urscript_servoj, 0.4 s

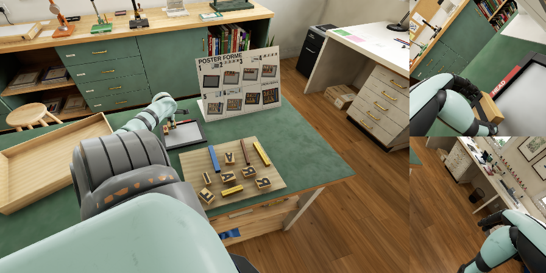R joints 25 33 -10 133 81 -140 89, 414 -223 1062, 0 0 -100, 100 0 0, 81, tips 13 -10 103, 18 89 104, 3 90 105. L joints -17 47 30 77 42 -70 69, 215 740 856, 0 -1 -100, -24 -97 1, 45, tips 13 -9 105, 18 -67 105, 3 -67 105. Torso joints 345. Base. Head 61 46. Camera 49 73 1475, 30 61 -73, 88 -48 -3
servoj([0.4324, 0.5756, -0.1695, 2.3209, 1.4096, -2.4452, 1.5602]) # right
rq_move(0) # right
set_thumb([0.013, -0.010, 0.103]) # right
set_index([0.018, 0.089, 0.104]) # right
set_middle([0.003, 0.090, 0.105]) # right
servoj([-0.2890, 0.8135, 0.5204, 1.3359, 0.7378, -1.2301, 1.2047]) # left
rq_move(111) # left
set_thumb([0.013, -0.009, 0.105]) # left
set_index([0.018, -0.067, 0.105]) # left
set_middle([0.003, -0.067, 0.105]) # left
set_torso([0.345])
set_base([0.000, 0.000, 0.0000])
set_head([1.0704, 0.8057])

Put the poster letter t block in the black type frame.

servoj([0.4329, 0.5756, -0.1702, 2.3204, 1.4100, -2.4460, 1.5611]) # right
servoj([-0.2880, 0.8088, 0.5162, 1.3300, 0.7162, -1.2096, 1.2048]) # left
rq_move(159) # left
set_thumb([0.013, -0.021, 0.104]) # left
set_index([0.018, -0.060, 0.104]) # left
set_middle([0.003, -0.062, 0.104]) # left
set_base([0.000, 0.000, -0.0004])
